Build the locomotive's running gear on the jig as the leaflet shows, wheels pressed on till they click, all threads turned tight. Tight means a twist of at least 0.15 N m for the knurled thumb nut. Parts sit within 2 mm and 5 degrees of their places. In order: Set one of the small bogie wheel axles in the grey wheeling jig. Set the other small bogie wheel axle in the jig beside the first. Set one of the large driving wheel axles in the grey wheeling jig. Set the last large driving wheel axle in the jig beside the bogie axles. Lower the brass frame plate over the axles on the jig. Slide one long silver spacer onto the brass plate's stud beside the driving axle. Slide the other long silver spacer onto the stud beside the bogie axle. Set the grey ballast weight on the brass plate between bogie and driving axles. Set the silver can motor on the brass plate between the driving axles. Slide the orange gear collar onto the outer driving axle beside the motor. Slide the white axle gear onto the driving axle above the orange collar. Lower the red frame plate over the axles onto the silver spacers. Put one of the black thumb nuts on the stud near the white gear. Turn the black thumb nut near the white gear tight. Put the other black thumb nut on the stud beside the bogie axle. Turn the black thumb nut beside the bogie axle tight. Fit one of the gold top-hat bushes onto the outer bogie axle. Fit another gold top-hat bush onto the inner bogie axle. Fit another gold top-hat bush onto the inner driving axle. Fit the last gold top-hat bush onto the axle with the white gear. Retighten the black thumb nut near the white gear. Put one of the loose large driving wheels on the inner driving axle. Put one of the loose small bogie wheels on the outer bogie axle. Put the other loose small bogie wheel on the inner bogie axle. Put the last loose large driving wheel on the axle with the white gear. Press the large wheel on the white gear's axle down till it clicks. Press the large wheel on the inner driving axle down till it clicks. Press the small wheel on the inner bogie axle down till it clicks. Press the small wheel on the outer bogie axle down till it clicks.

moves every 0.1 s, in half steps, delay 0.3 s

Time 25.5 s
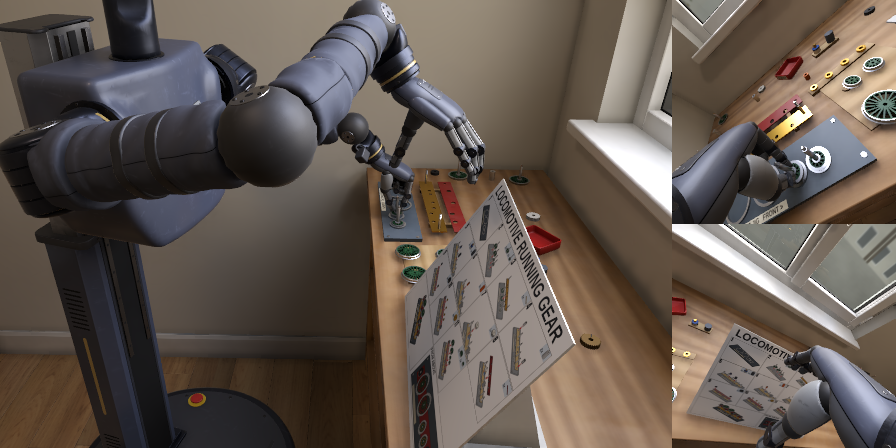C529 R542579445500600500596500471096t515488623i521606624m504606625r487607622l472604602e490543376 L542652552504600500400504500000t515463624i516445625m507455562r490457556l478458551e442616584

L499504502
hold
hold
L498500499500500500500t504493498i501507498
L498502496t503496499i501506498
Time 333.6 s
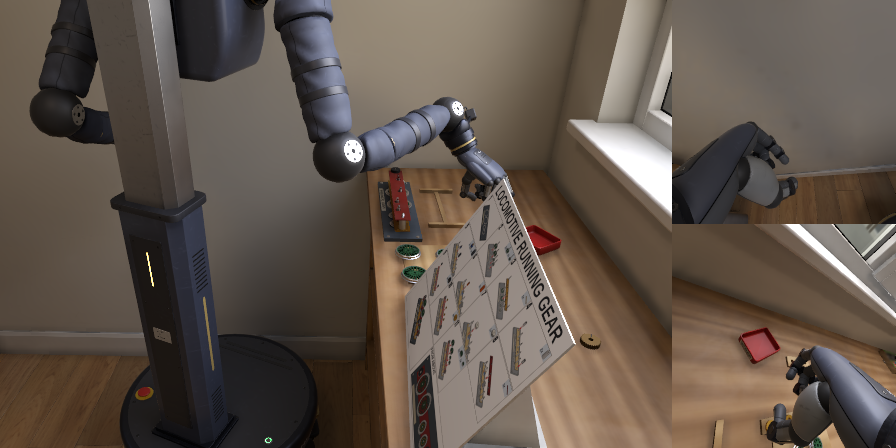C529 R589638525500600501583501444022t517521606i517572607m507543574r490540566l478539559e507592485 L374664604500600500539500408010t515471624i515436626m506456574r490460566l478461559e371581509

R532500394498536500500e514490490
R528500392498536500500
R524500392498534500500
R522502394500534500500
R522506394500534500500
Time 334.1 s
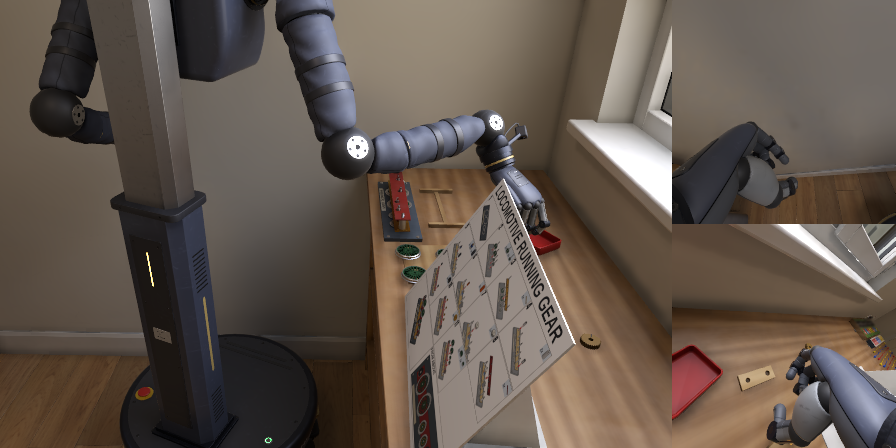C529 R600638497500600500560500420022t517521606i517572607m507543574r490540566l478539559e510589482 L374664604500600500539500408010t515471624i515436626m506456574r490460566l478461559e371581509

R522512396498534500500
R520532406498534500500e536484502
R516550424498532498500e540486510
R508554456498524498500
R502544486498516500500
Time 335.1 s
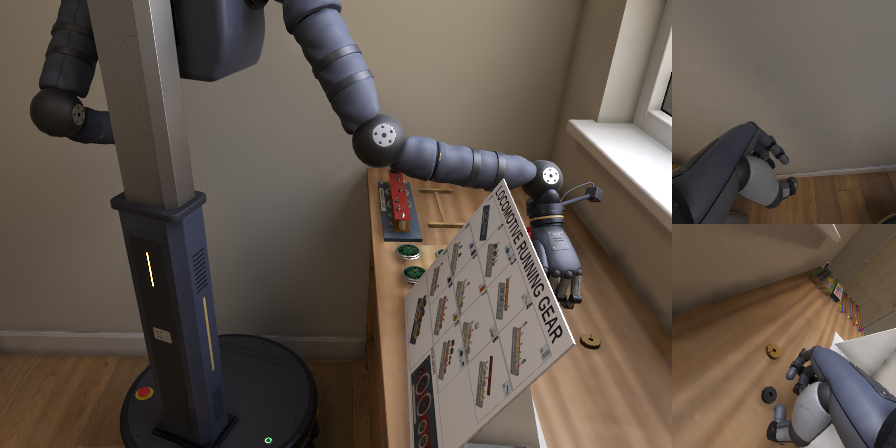C529 R607652460500600500515500401022t517521606i517572607m507543574r490540566l478539559e524584485 L374664604500600500539500408010t515471624i515436626m506456574r490460566l478461559e371581509

R504518496
R504532496
R502544498
R500538500
R500524500
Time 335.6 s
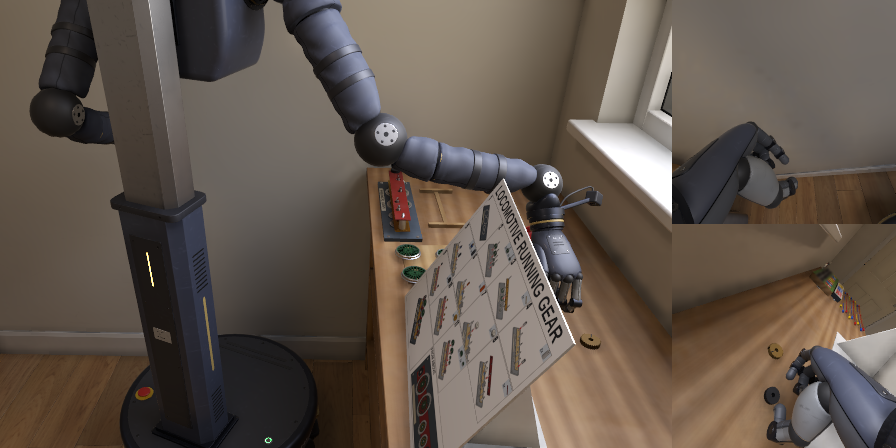C529 R608654459500600500515500401022t517521606i517572607m507543574r490540566l478539559e525584486 L374664604500600500539500408010t515471624i515436626m506456574r490460566l478461559e371581509

R500512500
hold
hold
hold
Rt500505500i500495500
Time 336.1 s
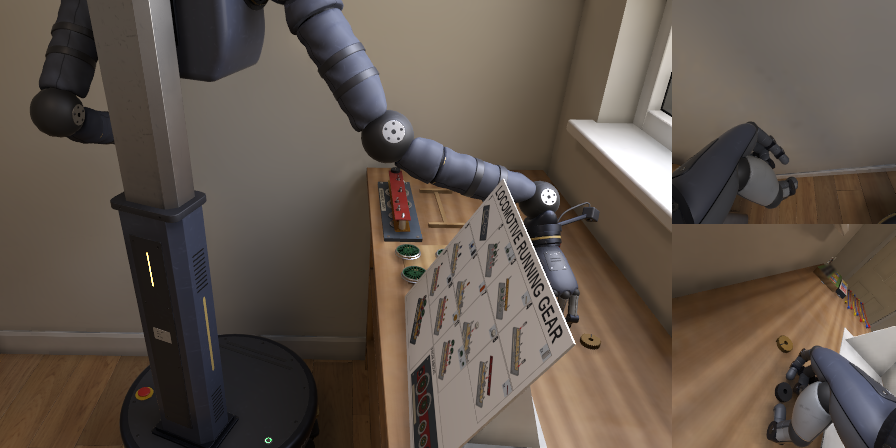C529 R608662459500600500515500401022t517521606i517572607m507543574r490540566l478539559e528584489 L374664604500600500539500408010t515471624i515436626m506456574r490460566l478461559e371581509

hold
Ri500495500
Rt500502500i500495500
Ri500495500
Rt501502500i501495500
Rt501503500i501495500
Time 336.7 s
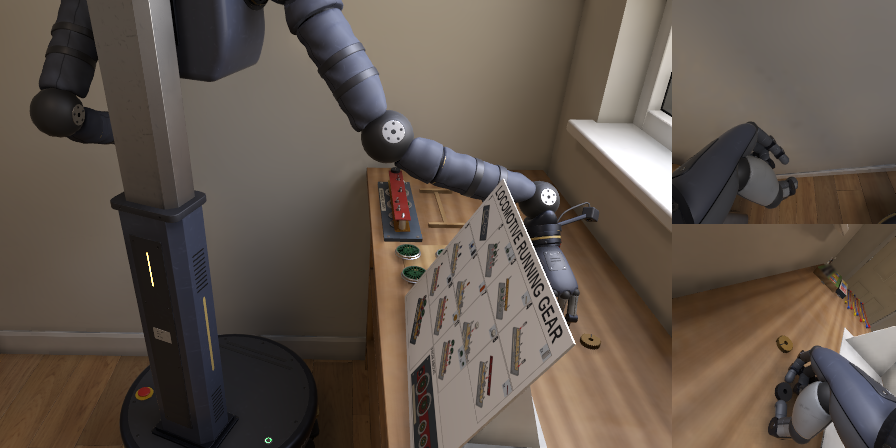C529 R608662459500600500515500401014t517526606i517567608m507543574r490540566l478539559e528584489 L374664604500600500539500408010t515471624i515436626m506456574r490460566l478461559e371581509

Rt500500499i500499500
Rt499502499i500498499m500500499r500500499
Rt500504498i501496497m500500497r500500497l500500498
Rt500506498i501495497l501500497
Rt500504498i501494497m500500497r500500497
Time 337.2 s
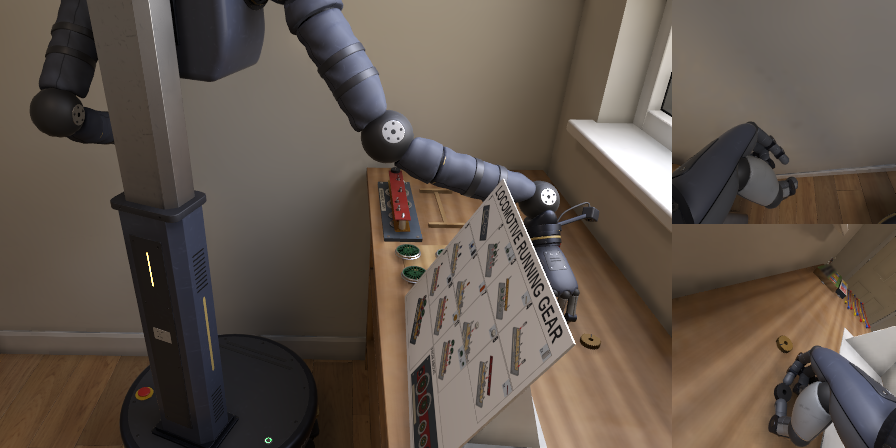C529 R608662459500600500515500401011t517527606i518562608m507543574r490540566l478539559e528584489 L374664604500600500539500408010t515471624i515436626m506456574r490460566l478461559e371581509

Rt500505498i501492497m500500497r500500497l501501498
Rm500500497r500500497l501500498
Rm500500497r500500497l500500498
hold
Rm500500497r500501497l500500498
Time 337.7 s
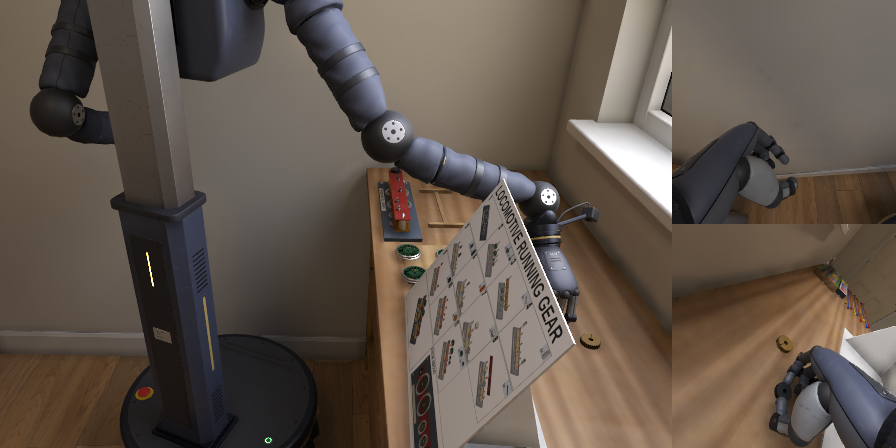C529 R608662459500600500515500401009t518529606i518563608m507543569r490540562l479540556e528584489 L374664604500600500539500408010t515471624i515436626m506456574r490460566l478461559e371581509

R500492500
R500478500m500500497r500501498l500501498
R498460508
R494442524m500501498r499501499l500501499
R486438542
R478444562
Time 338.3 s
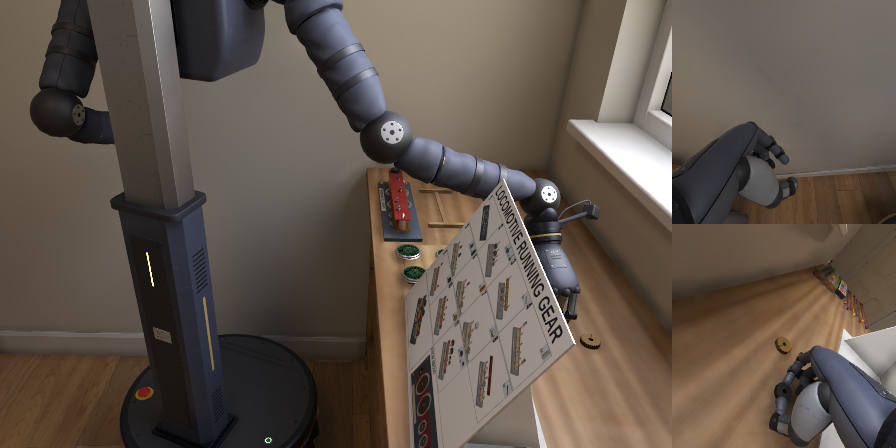C529 R608659459500600500515500401009t518529607i518563608m507544564r490541558l479540553e527584488 L374664604500600500539500408010t515471624i515436626m506456574r490460566l478461559e371581509

R472456570500492500500m500501500r500501499l500501499
R468468566500478500500
R464480558500466500500e448510476
R458484556500462500500e446506470
R454488552502462500500e444504472
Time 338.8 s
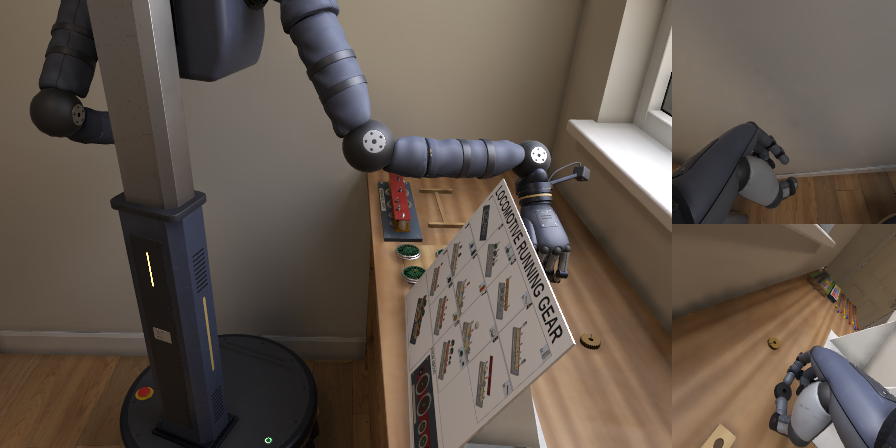C529 R604645472501600499518499402009t518529607i518563608m507545563r490542556l478542551e519588486 L374664604500600500539500408010t515471624i515436626m506456574r490460566l478461559e371581509

R450492552502464500500e444502474
R450494550500464500500
R450494548500462500500
R450494548500462500500
R448494548500462500500
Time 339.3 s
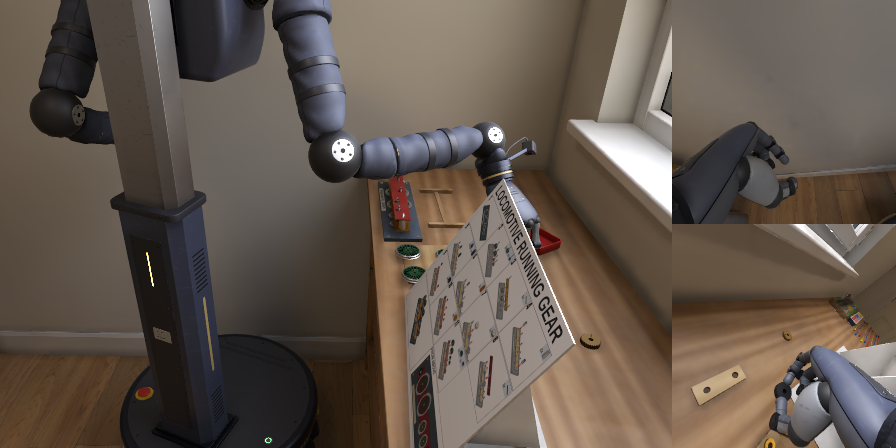C529 R592640487501600500549499413010t518529607i518563608m507545563r490543556l478542551e503590479 L374664604500600500539500408010t515471624i515436626m506456574r490460566l478461559e371581509

R448494548500464500500e458482472
R448494550500464500500e464480470
R450494550500462500500e474474464
R450494548500462500500e484466458
R450494548500464500500e492462458
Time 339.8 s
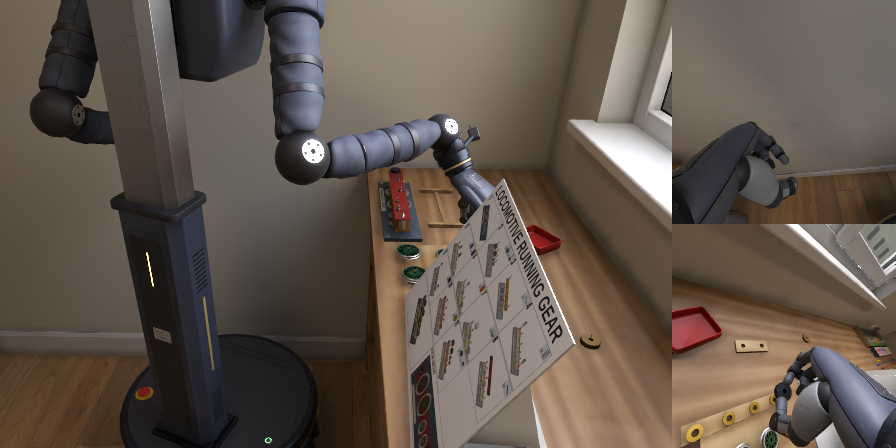C529 R578639500501600499576498435010t518529607i518563608m507545563r490543556l478542551e490587472 L374664604500600500539500408010t515471624i515436626m506456574r490460566l478461559e371581509

R448494548502464500500e490470468
R448494548502464500500e486476474
R448494548500462500500
R450494548500462500500
R450496548500464500500
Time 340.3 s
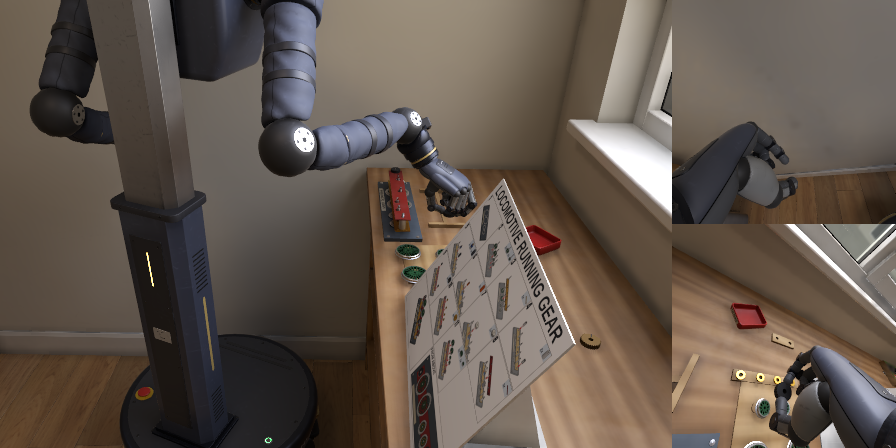C529 R564637514502600499594498466010t518529607i518563608m507545563r490543556l478542551e485579463 L374664604500600500539500408010t515471624i515436626m506456574r490460566l478461559e371581509

R448504550500472500500t499504498i502491495
R446520552500486500500e490512514
R458532542e508514514
R480536520e516508506
R496528502
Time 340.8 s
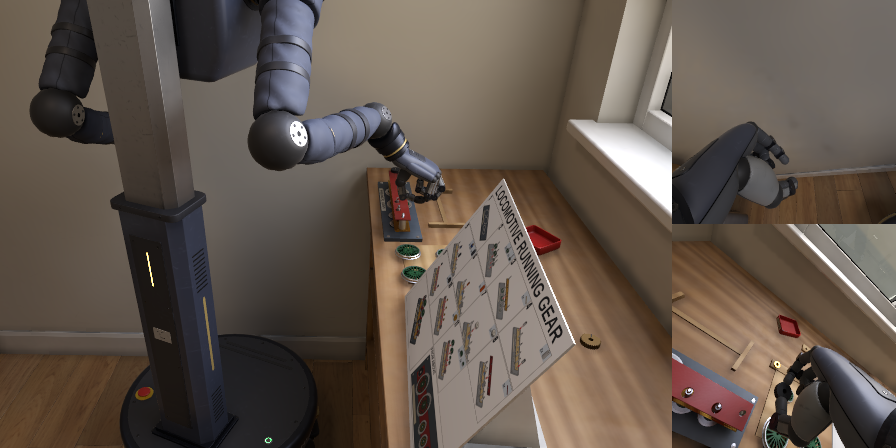C529 R550636527503600500600497498010t518529607i518563608m507545563r490543556l478542551e482575459 L374664604500600500539500408010t515471624i515436626m506456574r490460566l478461559e371581509

R500514498
hold
hold
hold
R498504500
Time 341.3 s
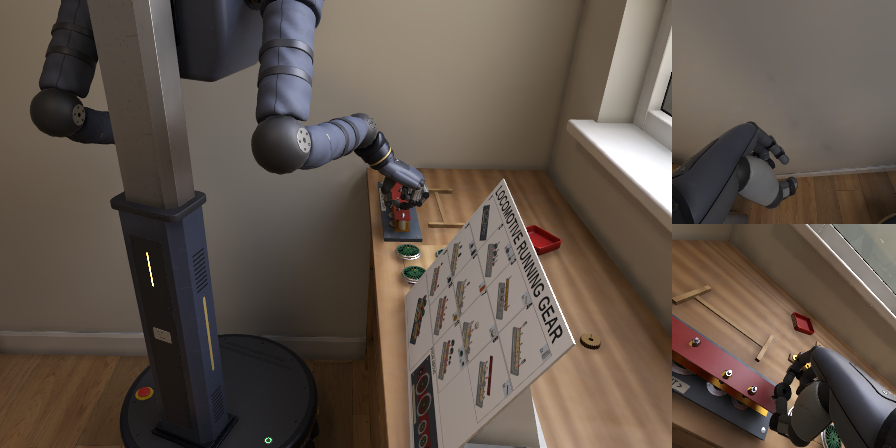C529 R545644532503600500600497499010t518529607i518563608m507545563r490543556l478542551e483578461 L374664604500600500539500408010t515471624i515436626m506456574r490460566l478461559e371581509

R498508498
R498510498
R498510498
R498508500
hold
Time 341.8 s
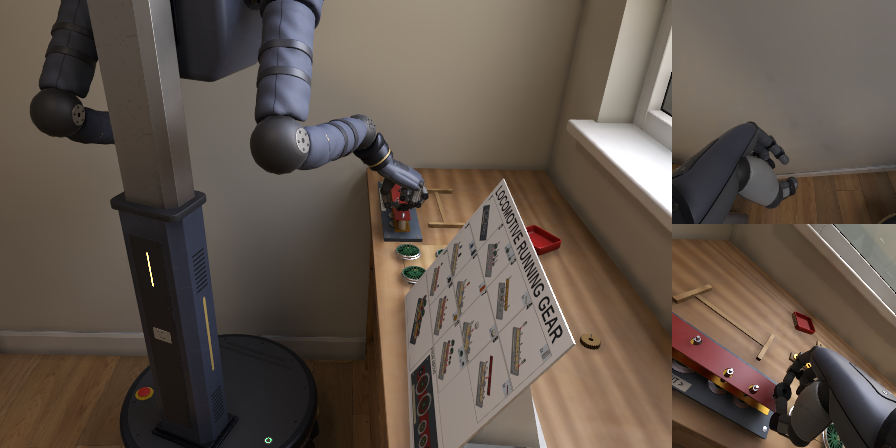C529 R544644532503600500600497499010t518529607i518563608m507545563r490543556l478542551e483578461 L374664604500600500539500408010t515471624i515436626m506456574r490460566l478461559e371581509

hold
hold
R500498500502500500500
R500498500504500502500
R500502498
R500504498
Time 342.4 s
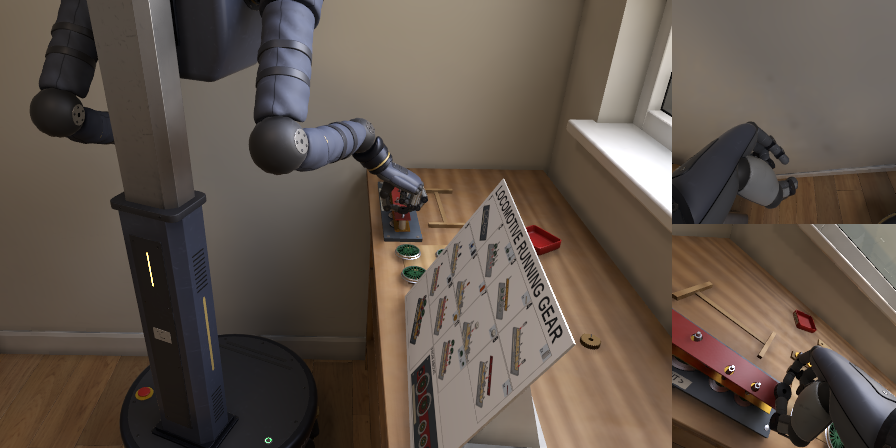C529 R544646532503600500600497499010t518529607i518563608m507545563r490543556l478542551e482578462 L374664604500600500539500408010t515471624i515436626m506456574r490460566l478461559e371581509

R500506500
R500508500
R500508500
R500506500
hold
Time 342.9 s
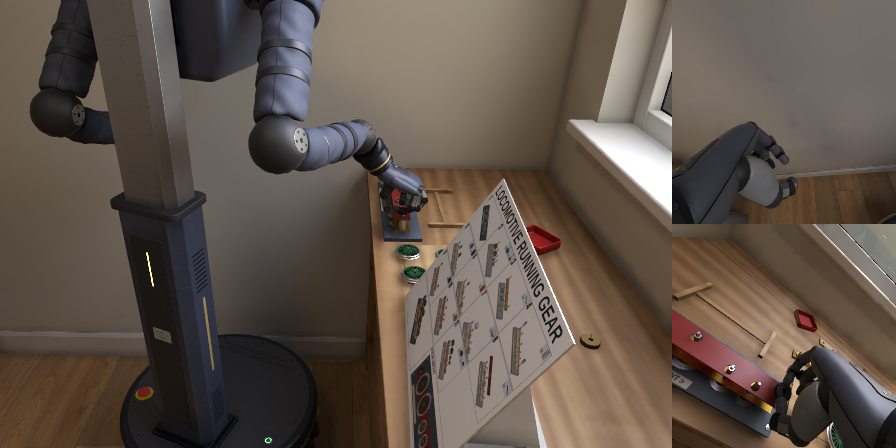C529 R544647532502600502600498499010t518529607i518563608m507545563r490543556l478542551e482578461 L374664604500600500539500408010t515471624i515436626m506456574r490460566l478461559e371581509

hold
Rt501507498i501494498m500500501
Rt500500499i500501499m500500502r500500502l500500501
Rt500497500i500505500m500500502r500499502l500499502
Rt497497500i503504500m500500502r500499503
R500500500t492499500i508501500m500500502l501499502
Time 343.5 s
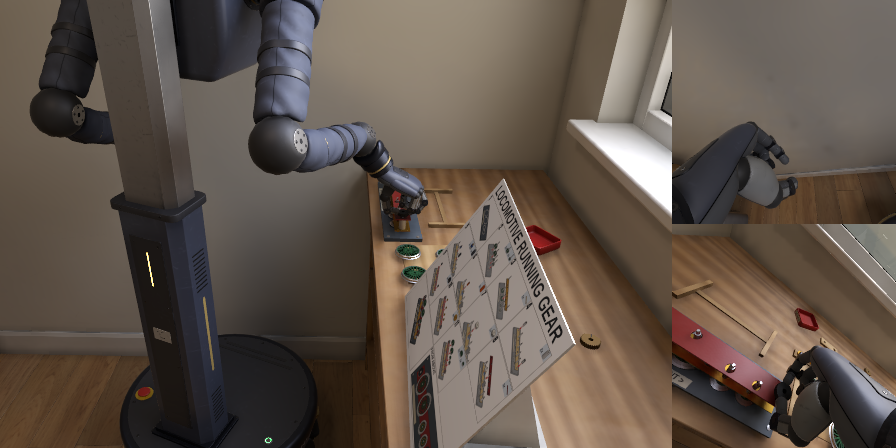C529 R544648532502600502600498499010t518530607i518563608m507545563r490543556l478542551e482578462 L374664604500600500539500408010t515471624i515436626m506456574r490460566l478461559e371581509

Rt489502500i511497500m500500502r500500502
Rt489503500i509496500m500500502
Rt495504500i504495500r500500501l500500501
Rt501507499i499493498m500500501r500500501
Rt505509498i495491497l500500501
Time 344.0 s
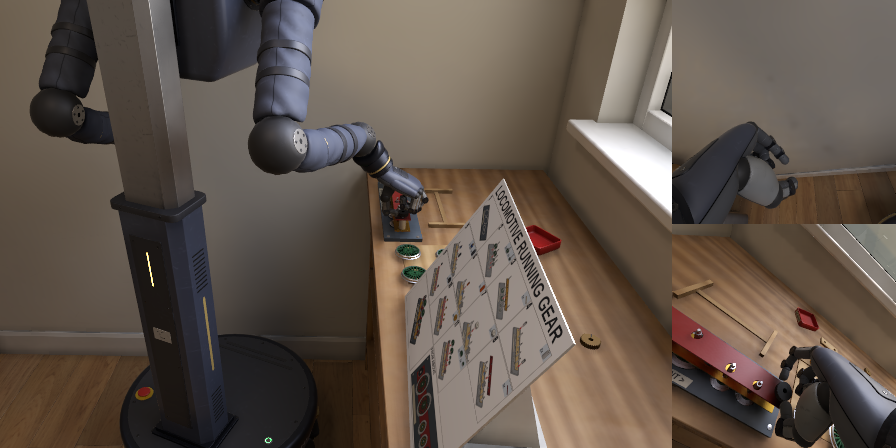C529 R544648532502600502600498499012t508528606i528565608m507545567r490542560l478541554e482578462 L374664604500600500539500408010t515471624i515436626m506456574r490460566l478461559e371581509

Rt507507499i495492498m500500501r500500501
Ri495494498
Rt507505498i495494497
Rt508505497i495494496
Rt508505497i495494496m500500501
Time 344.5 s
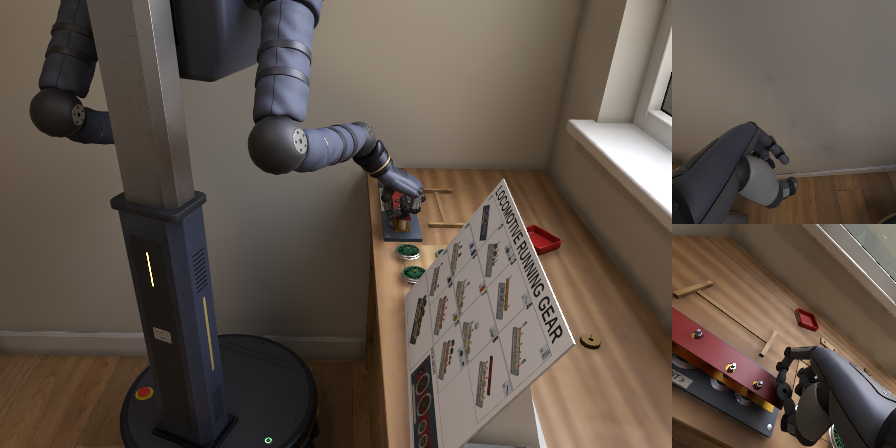C529 R544648532502600502600498499004t507533607i529560609m507545568r490542561l478541555e482578462 L374664604500600500539500408010t515471624i515436626m506456574r490460566l478461559e371581509

Rt508505496i494493495
Rt508506496i494493496r500500501l501500501
Rt507506496
Rt506506496
Rt503499499i499499499
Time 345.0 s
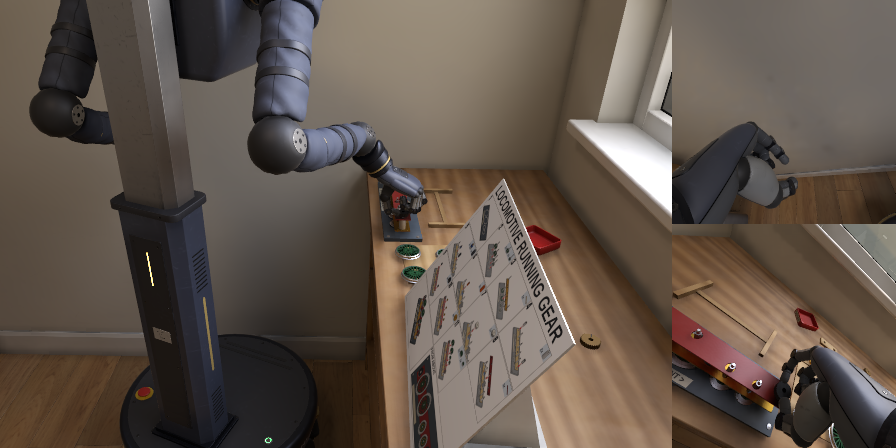C529 R544648532502600502600498499007t514532607i522563609m507545569r490542561l478541555e482578462 L374664604500600500539500408010t515471624i515436626m506456574r490460566l478461559e371581509

Rt502498499i499502499
Rt502497500i499504500
Rt499497500i500503500
Rt494499500i505501500
Rt488501500i510498500
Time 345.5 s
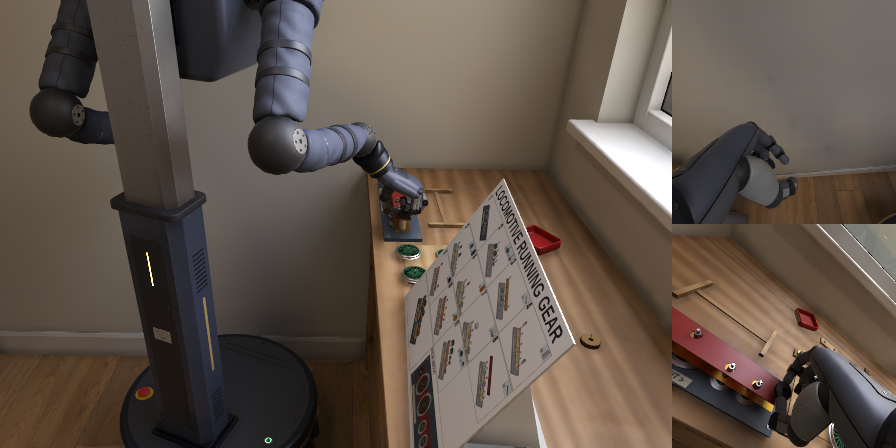C529 R544648532502600502600498499011t519529606i518565608m507545569r490542562l479541556e482578462 L374664604500600500539500408010t515471624i515436626m506456574r490460566l478461559e371581509

R500500500t487503500i512496500
Rt491504500i507495500
Rt498506500i501494499
Rt504508498i496491497
Rt506509498i495491497
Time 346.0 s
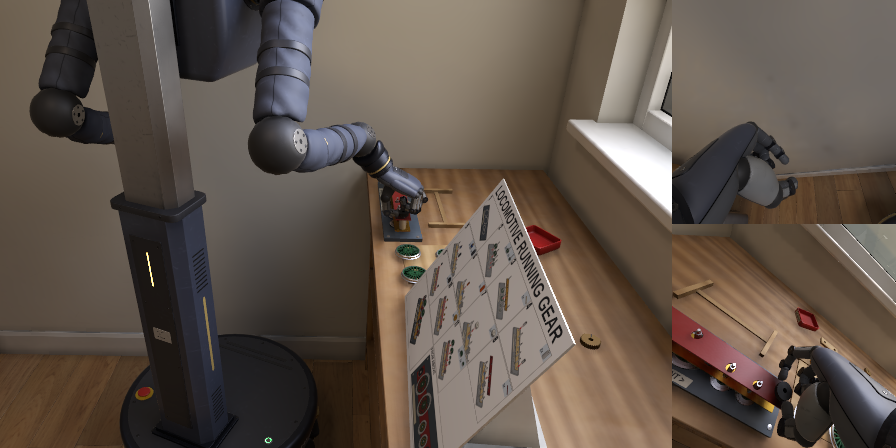C529 R544648532502600502600498499011t506529607i529564609m507545569r490542562l479541556e482578462 L374664604500600500539500408010t515471624i515436626m506456574r490460566l478461559e371581509

Rt507505498
Ri495494497
Rt508505497
Rt508505497i495494496
Rt508505497i494494496
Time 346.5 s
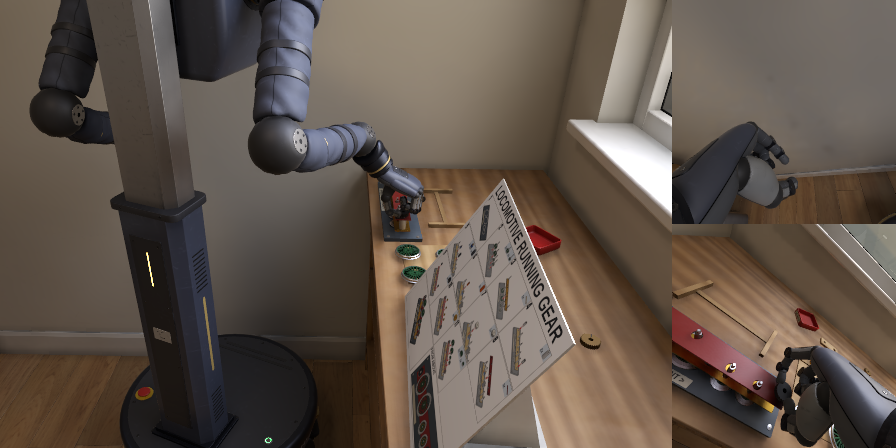C529 R544648532502600502600498499004t507534607i529559609m507545569r490542562l479541556e482578462 L374664604500600500539500408010t515471624i515436626m506456574r490460566l478461559e371581509

Rt509505497i494493496
Rt508505496i494492496
Rt507506496
hold
Rt502498499i499500499
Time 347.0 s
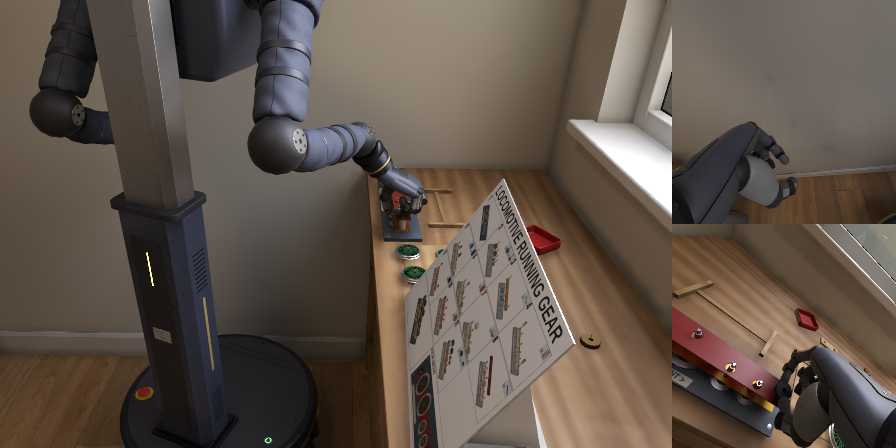C529 R544648532502600502600498499008t515532607i522563609m507545569r490542562l479541556e482578462 L374664604500600500539500408010t515471624i515436626m506456574r490460566l478461559e371581509

Rt502497499i499504499
Rt501497499
Rt497498500i504503500
Rt491500500i509499500
Rt487502500i512496500
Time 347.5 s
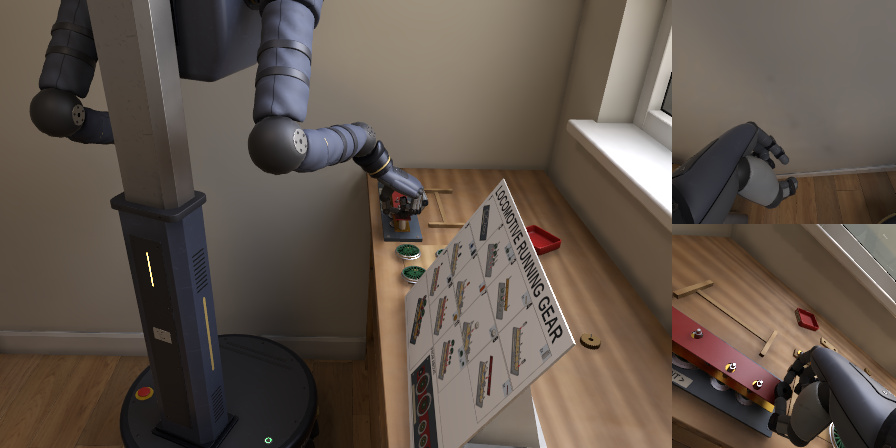C529 R544648532502600502600498499012t519528606i517566608m507545569r490542562l479541556e482578462 L374664604500600500539500408010t515471624i515436626m506456574r490460566l478461559e371581509

Rt488503500i509495500
Rt495505500i503495499
Rt502508499i498493498
Rt506510498i495491497
Rt507507499
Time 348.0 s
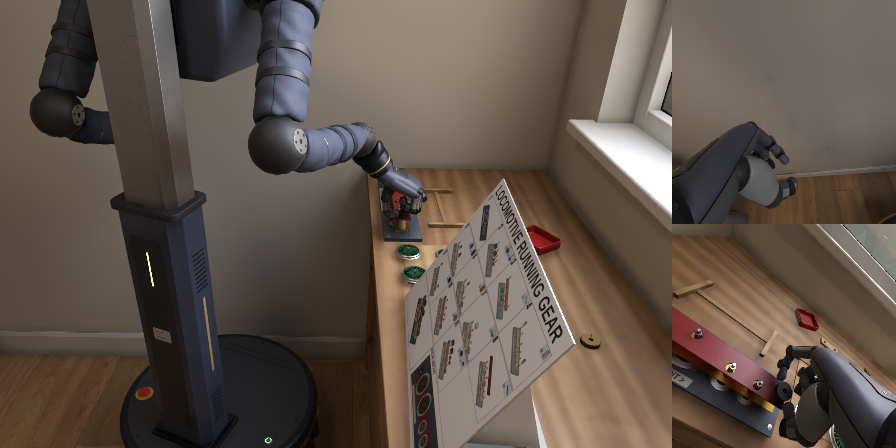C529 R544648532502600502600498499010t505529606i530563608m507545569r490542562l479541556e482578462 L374664604500600500539500408010t515471624i515436626m506456574r490460566l478461559e371581509

Ri496494498
Rt507505498i495494497
Rt507504497i494494496
Rt508505497i494494496
Rt509505496i494494496
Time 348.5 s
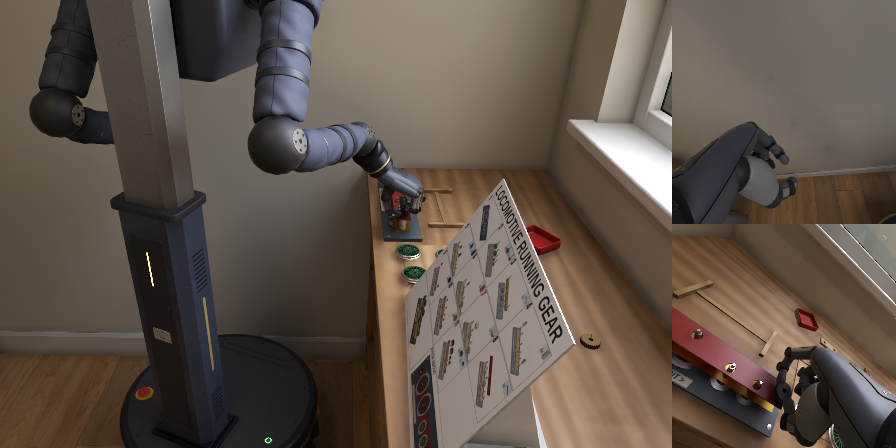C529 R544648532502600502600498499004t507534607i528560609m507545569r490542562l479541556e482578462 L374664604500600500539500408010t515471624i515436626m506456574r490460566l478461559e371581509

Rt509505496i495493496
Rt508506496i496492496
hold
Rt503498499i499499499
Rt503497499i500502499
